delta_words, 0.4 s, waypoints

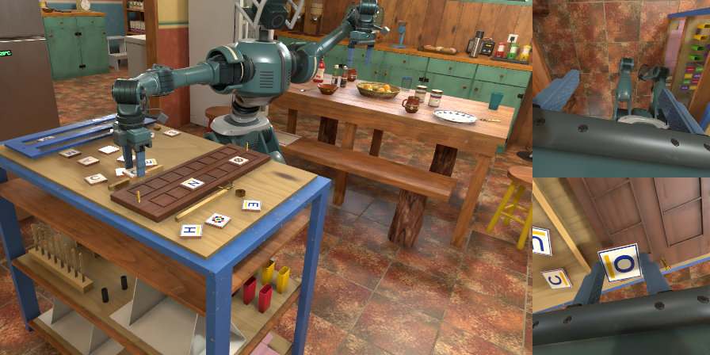R -324 462 963, 0 100 0, 74 0 -67, 49. L 386 247 1610, 0 100 0, -74 0 -68, 110. Base. Camera 557, 3 43 90, 100 -7 0

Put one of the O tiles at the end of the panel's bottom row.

R right 18 down 26 near 9 ccw 10 close 9 L right 0
